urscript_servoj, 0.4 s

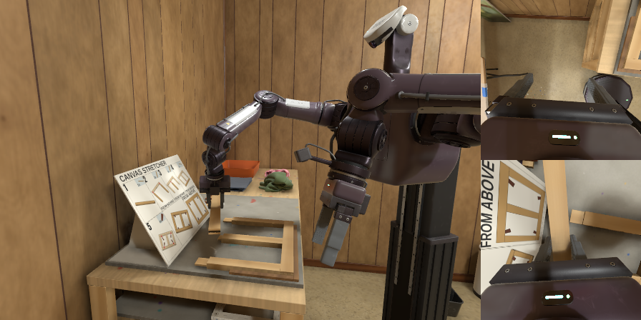R joints 104 23 -128 72 -79 11 55, 560 -280 106, -6 -33 -94, -98 18 0, 36. L joints 109 71 -100 127 -84 -9 -60, 452 291 212, 34 6 -94, -38 -90 -19, 110. Torso joints 791. Base. Camera 703 688 444, -24 -96 -17, -97 24 0
servoj([1.8112, 0.4055, -2.2330, 1.2535, -1.3856, 0.1965, 0.9590]) # right
rq_move(172) # right
servoj([1.9022, 1.2447, -1.7461, 2.2104, -1.4636, -0.1541, -1.0496]) # left
rq_move(0) # left
set_torso([0.791])
set_base([0.000, 0.000, 0.0000])

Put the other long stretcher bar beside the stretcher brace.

servoj([1.5946, 0.0920, -2.2866, 0.7162, -1.4015, 0.3837, 1.0245]) # right
rq_move(255) # right
servoj([1.9085, 1.2456, -1.7416, 2.2134, -1.4702, -0.1466, -1.0471]) # left
set_torso([0.789])
set_base([0.000, 0.000, 0.0003])
